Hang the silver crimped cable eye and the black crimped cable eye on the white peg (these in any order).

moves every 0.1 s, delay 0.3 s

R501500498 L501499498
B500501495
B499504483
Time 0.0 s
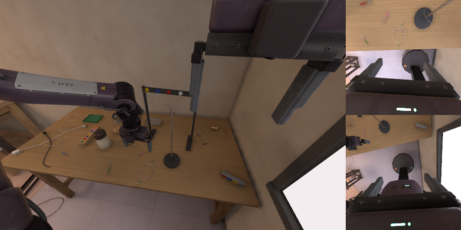C536 R526528290500600500597500475110e583488241 L461616341500600500597500475110e408517296

B497508467
R501499498 L500499499 B496512453
B496515442
B496516436
B496516433
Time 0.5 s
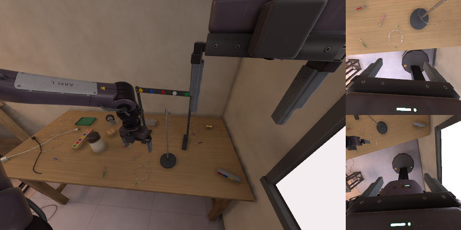C536 R526528290500600500597500475110e583488240 L461616340500600500597500475110e407517296

B496516436
B496515442
B497512452
B498508466
B499504482
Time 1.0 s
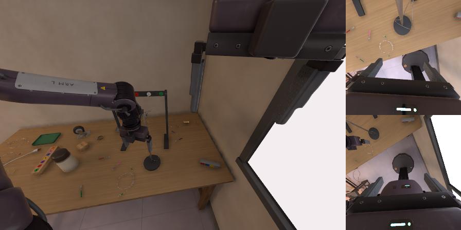C536 R526528290500600500597500475110e583488241 L461616341500600500597500475110e408517296

hold
hold
hold
hold
hold
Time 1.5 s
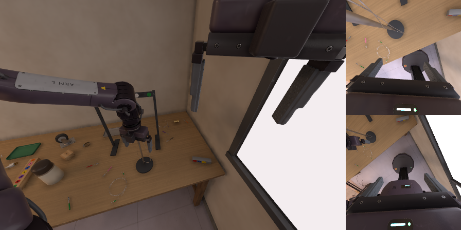C536 R526528290500600500597500475110e583488241 L461616341500600500597500475110e408517296

L500497499502501500460
L500495500504502499460
L500492502506503498460
L499489504509505498500
L498486505512507497460
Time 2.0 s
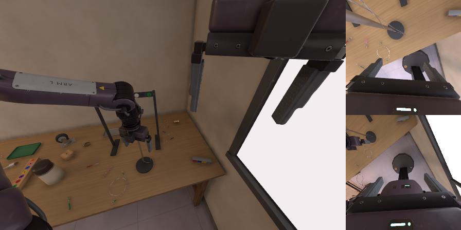C536 R526528290500600500597500475110e583488241 L461615341501600504596500473102e406517295

L497483507513508495460
L497481507514509494463
L497482507514509494500
L498482508514509494500
L499481508514509493500
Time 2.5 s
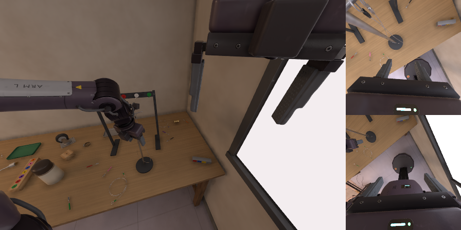C536 R526528290500600500597500475110e583488241 L460606345512596527591500459039e395521285

L499478508513509493500
L498473509511511493500
L497465511508513494500
L497459512506515496500
L497455513504516498500
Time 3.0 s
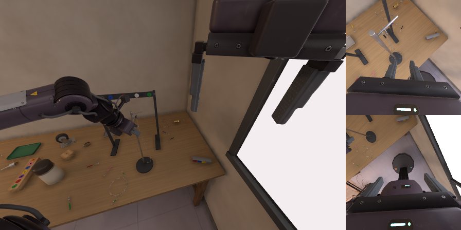C536 R526528290500600500597500475110e583488241 L458595351529585543583500444033e381540274

L498455512501516499500
L499459510500514500500
L499466508500511500500
L499477505500507500500
L499486503501504500500
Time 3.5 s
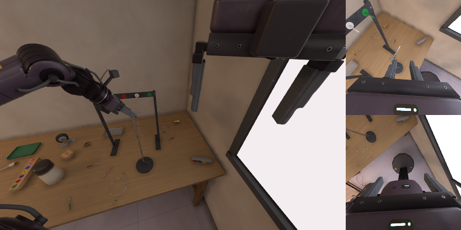C536 R526528290500600500597500475110e583489241 L456572358545581537563500422033e383533272

L500493500
L500497499500501500500
hold
hold
hold
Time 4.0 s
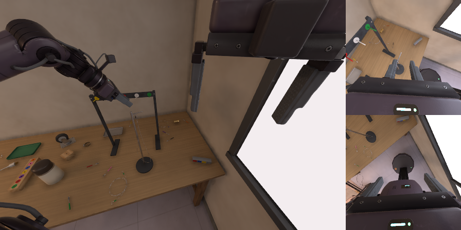C536 R526528290500600500597500475110e583488241 L456565360548581533557500418033e386527273

hold
L501500497
L501499496
hold
hold
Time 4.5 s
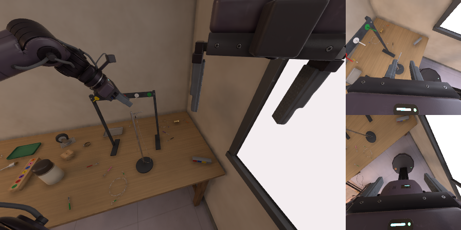C536 R526528290500600500597500475110e583488241 L456565360548581533556500417033e385527273

hold
L501501499500501499500
L500503500501502498500
L498506502502505498500
L496509503502507497500
L495512503502509496500
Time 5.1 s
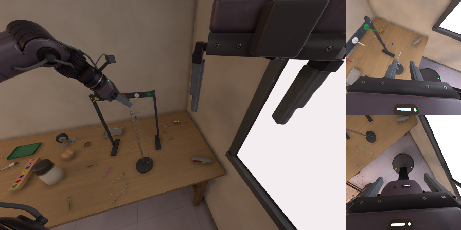C536 R526528290500600500597500475110e583488241 L455566360551580533554500416033e385529273

L495514504503510495500
L495514505503510495500
L495513505502510495500
L496512503502509496500
L497510502502508496500
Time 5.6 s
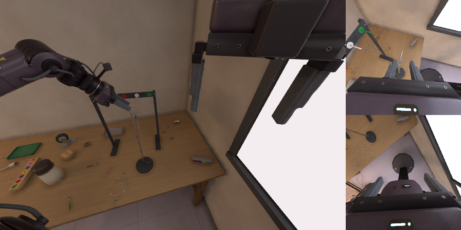C536 R526528290500600500597500475110e584488241 L453574363563574526538500407033e383535274

L498506501501506497500
L498504500500503498500
hold
hold
hold
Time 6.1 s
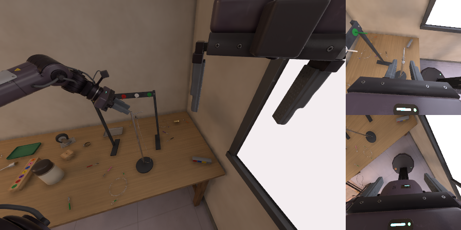C536 R526528290500600500597500475110e584488241 L451578365569570519527500404033e383536275

hold
hold
L501498499
hold
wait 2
L504503498501501501500
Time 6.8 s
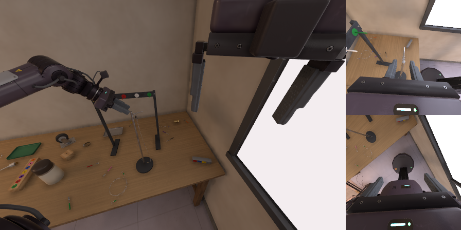C536 R526528290500600500597500475110e583488241 L451578365569569519527500404033e383536275

L508506498
L510509499500501500500
L512510500500501500500
L512510501
L510508500
L508507500
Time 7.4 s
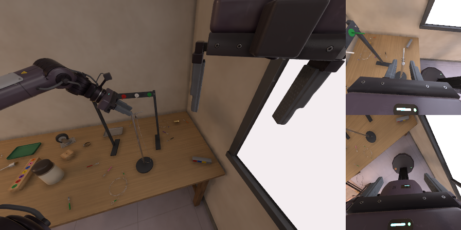C536 R526528290500600500597500475110e584488241 L454582366569570519526500403033e384536277

L506505499
L504502499
hold
hold
L500499498500500500497
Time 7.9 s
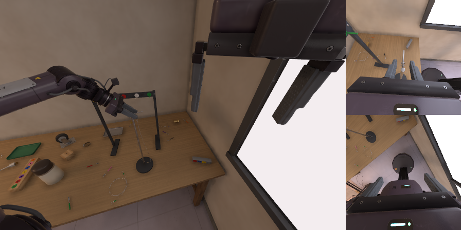C536 R526528290500600500597500475110e583488241 L458586367569570519526500403033e385535279

hold
hold
L501499498
L501499498500500500497
hold
L501499498500500500497
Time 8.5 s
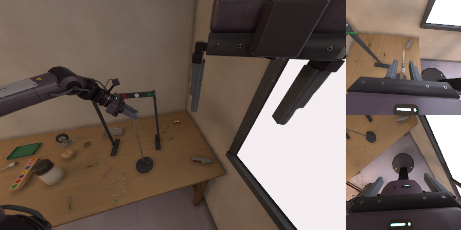C536 R526528290500600500597500475110e583488241 L458586367569570518526500403027e385535279

hold
L501499498500500500497
hold
L501498498501500500497
hold
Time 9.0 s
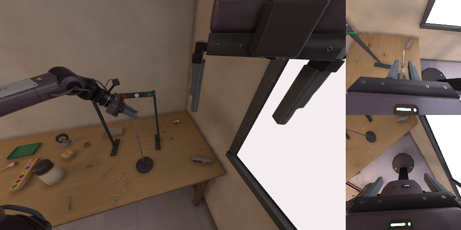C536 R526528290500600500597500475110e583488241 L458586367569570518526500403021e385535279

L500499498500500500497
hold
L501500498500500501497
L501499498
L501499498500500500497
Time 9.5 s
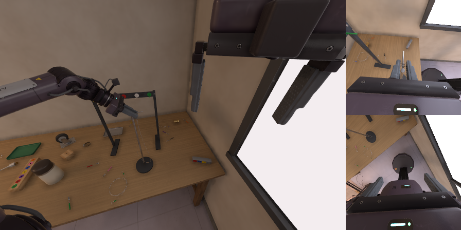C536 R526528290500600500597500475110e583488241 L458586367569570519526500403015e385536279

hold
hold
hold
hold
hold
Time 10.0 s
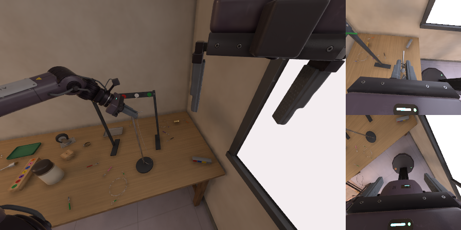C536 R526528290500600500597500475110e583488241 L458586367569570519526500403012e385535279

hold
hold
L504498499
L509496500
L515495502
L520495503
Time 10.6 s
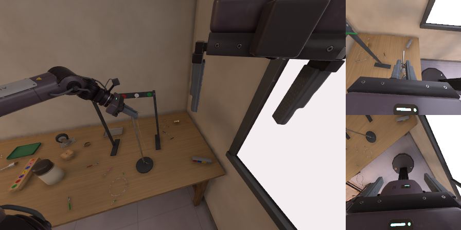C536 R526528290500600500597500475110e583488241 L458586367569570519526500403012e385535279

L522495504
L521494505
L514491509
L508486514
L505480520
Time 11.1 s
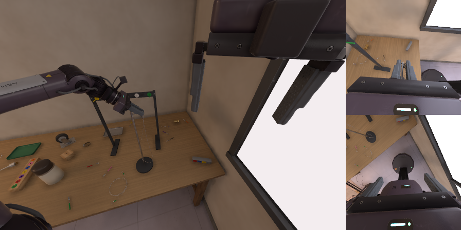C536 R526528290500600500597500475110e583488241 L469584370569570518526500403012e389530284

L504478523500499500500
L503480522500497500500
L501483518500494500500
L498488511501491500500
L495493505500489501500
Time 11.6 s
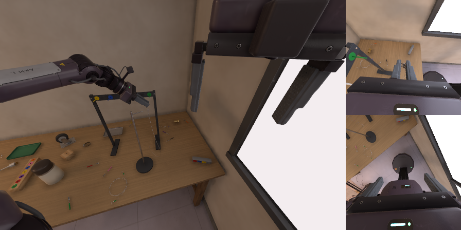C536 R526528290500600500597500475110e583488241 L471575380569570519527500404012e398523291

L493496502500486501500
L493497501500483501500
L492498501499482501500e494505496
L493499502499483502500
L493500502500483502500
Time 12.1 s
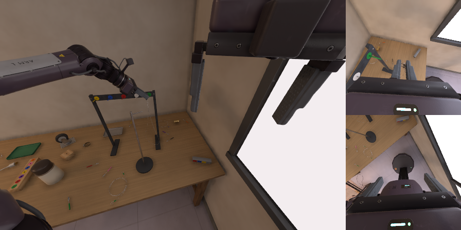C536 R526527290500600500597500475110e583488240 L469571386562571533547500411012e396523288

L493499501500482501500
L492500500499482501500
L491500500499483501500
L492502501499483501500
L492503501499483501500
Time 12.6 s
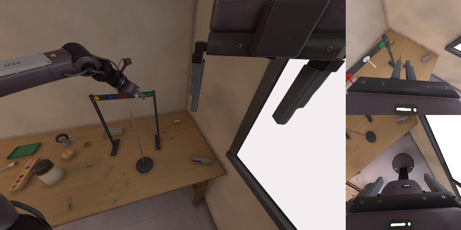C536 R526528290500600500597500475110e583488240 L464571387546573551574500433012e394524285

L492504501499482501500
L492505500499482501500
L493506500498483501500
L492506500498483501500
L491507500499482501500
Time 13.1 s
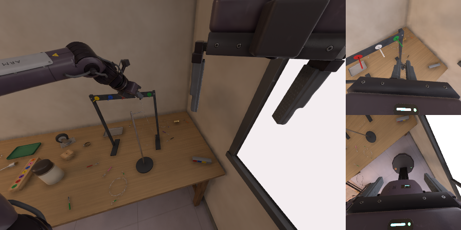C536 R526527290500600500597500475110e583488241 L459573389526574562592500461012e396521286

L492508500499482500500
L492507500499483500500
L492507500499484500500
L494506500499487500500
L495504499499490500500
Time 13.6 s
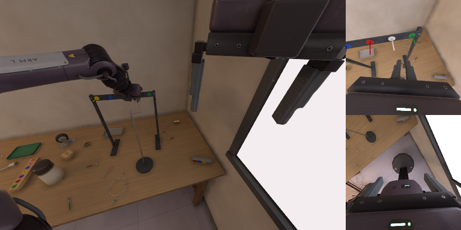C536 R526528290500600500597500475110e583488241 L454578390504577564600500494012e402517290

L497502498499493500500
L498501498499496501500
L500500498500498501500
hold
hold
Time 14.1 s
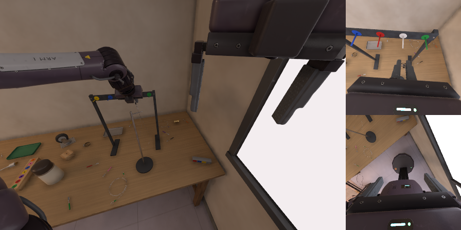C536 R526527290500600500597500475110e583488240 L450581390491578562599500515012e407514293

hold
hold
hold
hold
hold
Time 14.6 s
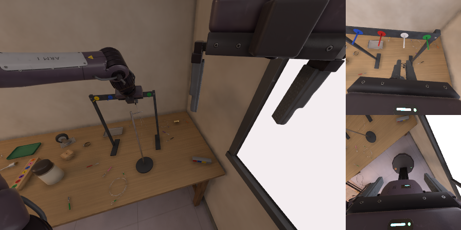C536 R526527290500600500597500475110e583488241 L450581390490578562599501516012e407514294

hold
hold
hold
L500499502500500499500e500505505
L499500505e500509508
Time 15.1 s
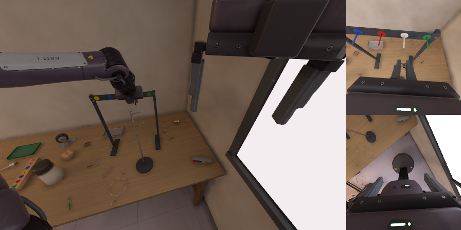C536 R526528290500600500597500475110e583488241 L450581390490578562599501516012e407514293

L498502510e503509510
L498503515500499500500e507506511
L498504517
L498503516
L499501513
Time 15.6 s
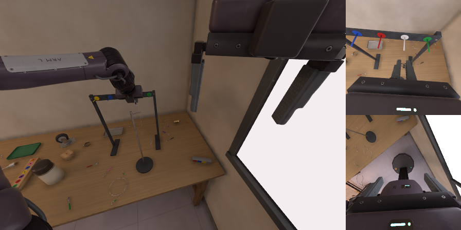C536 R526528290500600500597500475110e583488241 L449582394490578562599500516012e408518297

L499501510
L499501508
L499501508
L499501509
L499501509501499500500
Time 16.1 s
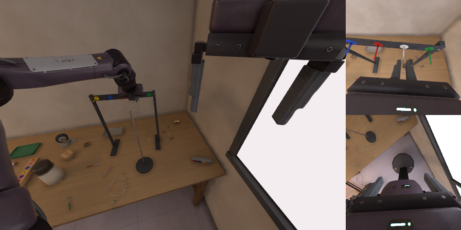C536 R526528290500600500597500475110e583488240 L448584403490578562599500517012e412519300

L499501508
L499500508
L499500507
L500500505
hold
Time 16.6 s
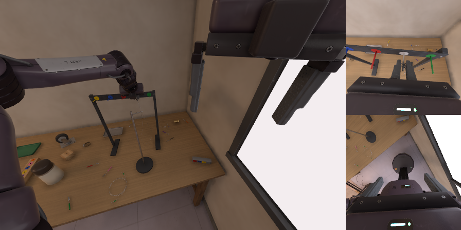C536 R526528290500600500597500475110e583488240 L447585408489578562598499518012e415520303

hold
hold
hold
hold
hold
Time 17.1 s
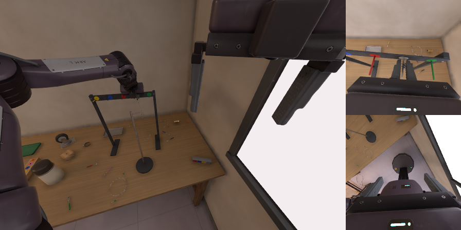C536 R526528290500600500597500475110e583488240 L447585411489578562598500517012e416520304

hold
hold
hold
hold
L501499498500500500521
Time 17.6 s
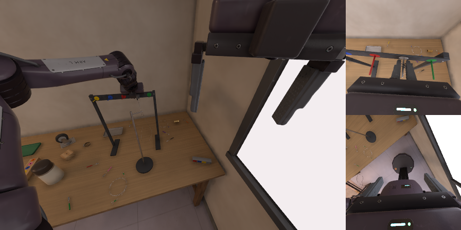C536 R526528290500600500597500475110e583488240 L447585411489578562598499518012e416520304

hold
hold
hold
hold
hold
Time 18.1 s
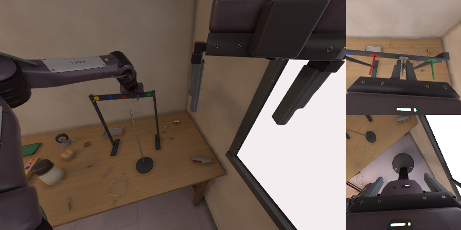C536 R526528290500600500597500475110e583488240 L447585411489578562598499518012e416520304

L500498498
L501495495
L502491491
L503485486
L504481480
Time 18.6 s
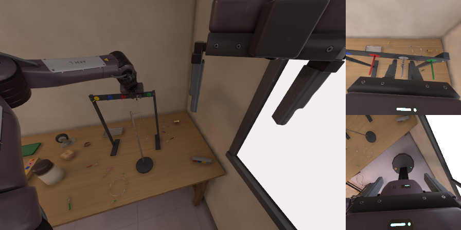C536 R526528290500600500597500475110e583488240 L446585411489578562598500518033e415520304

L505483472e489500492
L506487467e485504492
L505491468
L505493471
L504496479499500501500
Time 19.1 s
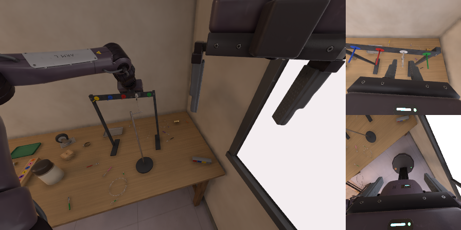C536 R526527290500600500597500475110e583488240 L448577400489578562598499517033e409518298

L503497487
L503498494
hold
hold
hold
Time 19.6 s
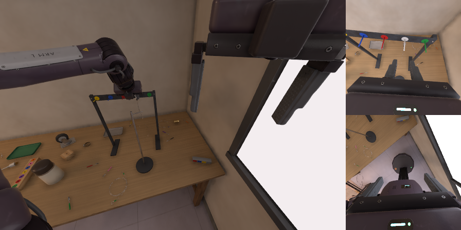C536 R526528290500600500597500475110e583488241 L450575389489578562598500517033e406517295

hold
hold
hold
L501499498
hold
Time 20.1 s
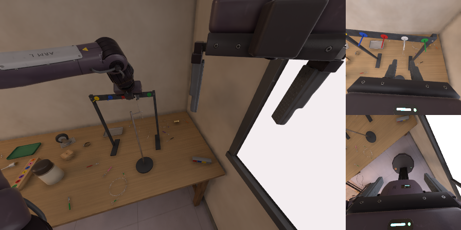C536 R526528290500600500597500475110e583488241 L450575389489578562598500517033e406517295

hold
hold
hold
hold
hold
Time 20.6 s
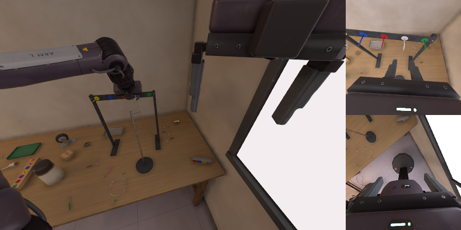C536 R526528290500600500597500475110e583488241 L450575389489578562598500517033e406517294

hold
hold
hold
hold
hold
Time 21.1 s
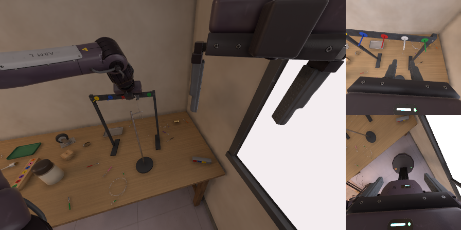C536 R526528290500600500597500475110e583488241 L450575389489578562598500517033e406517294

done
